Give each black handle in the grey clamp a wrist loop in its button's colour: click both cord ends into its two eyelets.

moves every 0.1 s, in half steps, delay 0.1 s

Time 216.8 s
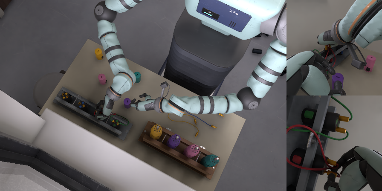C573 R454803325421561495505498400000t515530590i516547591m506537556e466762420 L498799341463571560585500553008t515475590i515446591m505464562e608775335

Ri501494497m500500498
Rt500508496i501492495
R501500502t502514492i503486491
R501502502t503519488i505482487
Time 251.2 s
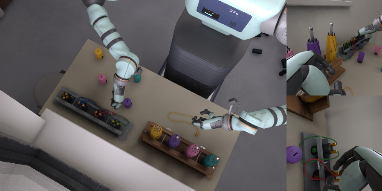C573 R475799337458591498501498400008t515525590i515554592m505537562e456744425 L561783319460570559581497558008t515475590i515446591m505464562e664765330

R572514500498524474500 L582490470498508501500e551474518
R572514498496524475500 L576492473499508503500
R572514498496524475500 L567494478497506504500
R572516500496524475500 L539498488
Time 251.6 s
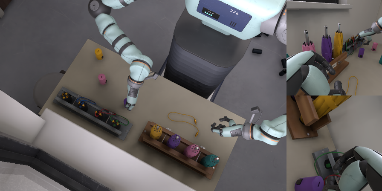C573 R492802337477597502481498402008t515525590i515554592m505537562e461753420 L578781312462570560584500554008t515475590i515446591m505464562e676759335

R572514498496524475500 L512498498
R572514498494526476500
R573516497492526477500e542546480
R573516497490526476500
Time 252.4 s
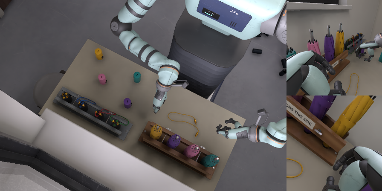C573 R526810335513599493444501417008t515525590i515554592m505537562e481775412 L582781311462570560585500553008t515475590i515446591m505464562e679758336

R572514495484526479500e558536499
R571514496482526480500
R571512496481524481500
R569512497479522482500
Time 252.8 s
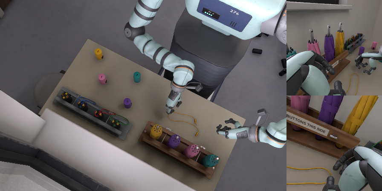C573 R543814333526594477429502430008t515525590i515554592m505537562e495784412 L582781311462570560585500553008t515475590i515446591m505464562e679757336

R564512497477522483500e553522506
R560512498475522484500e546518505
R552510500474520482500e542516507
R541512501473518483500e532512513
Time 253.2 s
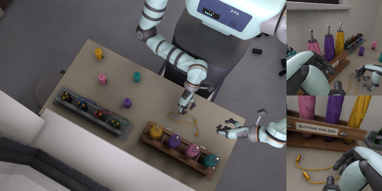C573 R557817331532584456418501443008t515525590i515554592m505537562e507789414 L582781311462570560585500553008t515475590i515446591m505464562e679758336

R528512501473516487500e524508512
R514506501483510493500e513504507
hold
hold
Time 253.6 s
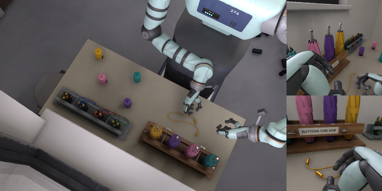C573 R563819330533574441413500451008t515525590i515554592m505537562e513792417 L582781311462570560585500553008t515475590i515446591m505464562e679758336

hold
R499498503
hold
R497500504 L496496505
R496500505
hold
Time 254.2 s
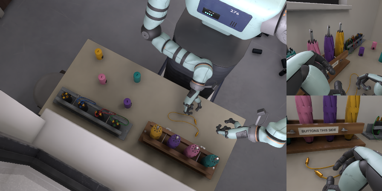C573 R562819330533574441413500451008t515525590i515554592m505537562e513792417 L581781311462570560585500553008t515475590i515446591m505464562e679758336

hold
hold
R506502481
R512510462499500498500
R513516464499498498500 L499498503
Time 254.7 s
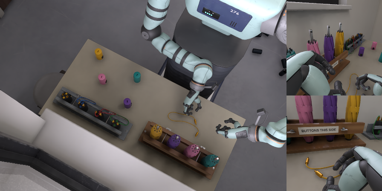C573 R563820329533574441413500451008t515525590i515554592m505537562e513791415 L581781311462570560585500553008t515475590i515446591m505464562e679758336

R508520473
R505520484
R502516495e500494487
R500512500
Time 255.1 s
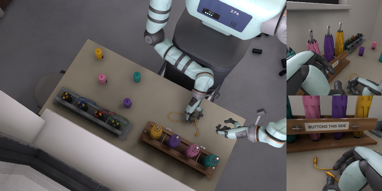C573 R565825322534573441413500450008t515525590i515554592m505537562e516790410 L581781311462570560585500553008t515475590i515446591m505464562e679758336

R498508501
R499504503
hold
hold
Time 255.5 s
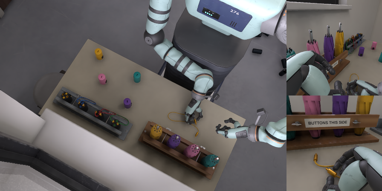C573 R565827321534573441413500450008t515525590i515554591m505537562e516789409 L581781311462570560585500553008t515475590i515446591m505464562e679758336

Rt499504500i500495500
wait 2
Rt500502500i501495500
Ri501495500
Rt500502500
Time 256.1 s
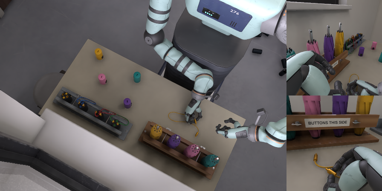C573 R565827321534573441413500450002t515528590i515550592m505537562e516789409 L581781311462570560585500553008t515475590i515446591m505464562e679758336

Rt500499500i500499500
Rt500502499i500497498
Rt500505498i501494497m500500497
Rt500506498i501493497
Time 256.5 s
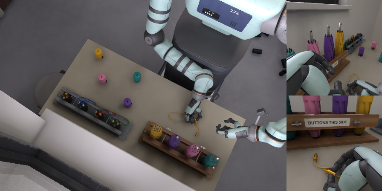C573 R565827321534573441413500450001t515528590i516547592m505537562e516789409 L581781311462570560585500553008t515475590i515446591m505464562e679758336

Rt500506498i501494497
Rm500500497
Ri501494497
Rm500500497
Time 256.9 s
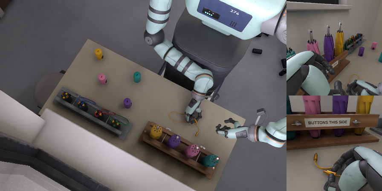C573 R565827321534573441413500450000t515530590i516546592m505537559e516789409 L581781311462570560585500553008t515475590i515446591m505464562e679758336

hold
Rt500506498m500500498
hold
Rm500500498
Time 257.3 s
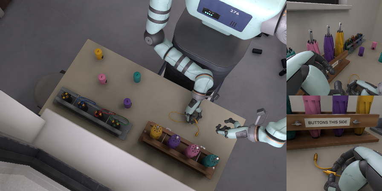C573 R565827322534573441413500450000t515530590i516546592m505537555e516789409 L581781311462570560585500553008t515475590i515446591m505464562e679758336

hold
hold
Rm500501498
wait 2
R498490501
R495480503
R479472516499500503500t500505498
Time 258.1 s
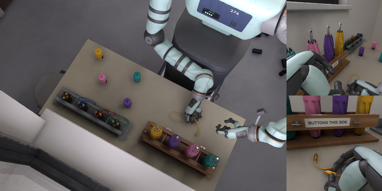C573 R565826321534573441413500450000t515530590i516546592m505538552e516789409 L581781311462570560585500553008t515475590i515446591m505464562e679758336

R459470529499500507500t501503499i500496498m500500501
R437472540500496516500m500500502
R423474548498494526500
R418476550498496530500t501504498i501495497
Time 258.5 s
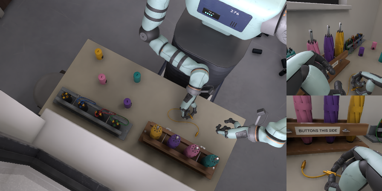C573 R556821327530575442414495449000t514530590i516546592m505538553e509790415 L581781311462570560585500553008t515475590i515446591m505464562e679758336

R416478551498496530500t501505498i501494497
R415478552500494530500m500500499
R413476553500494530500t501506497i501493496e430474547
R414476550500496530500e428466543
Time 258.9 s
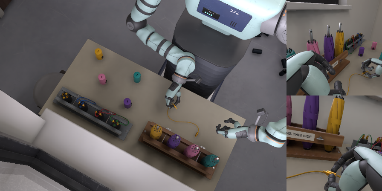C573 R537816338515580442420475445000t514530590i516546592m505538554e494788427 L581781311462570560585500553008t515475590i515446591m505464562e679758336

R413476549502496529500e429460542
R413474549502496529500e432452543
R414472548503496530500e435446544
R414472548504496529500e438440542
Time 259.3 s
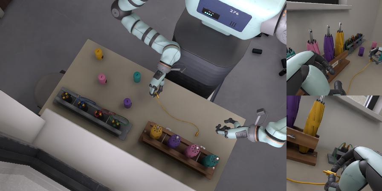C573 R517811349499582443429459442000t514530590i516546592m505538553e478779437 L581781311462570560585500553008t515475590i515446591m505464562e679758336

R413470546504498529500e443434542
R414468543504498529500e446428540
R416468542506496528500e451422540
R415466541506496528500e456418537
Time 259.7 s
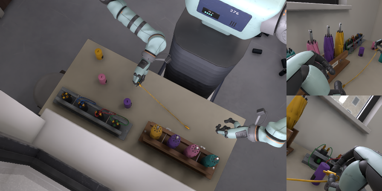C573 R497804359482582445442446439000t514530590i516546592m505538553e465764446 L581781311462570560585500553008t515475590i515446591m505464562e679758336

R415464536507496530500e463416533
R416462533509496529500e472414533
R416462533511498528500e479414529
R418462530511498530500e484416525
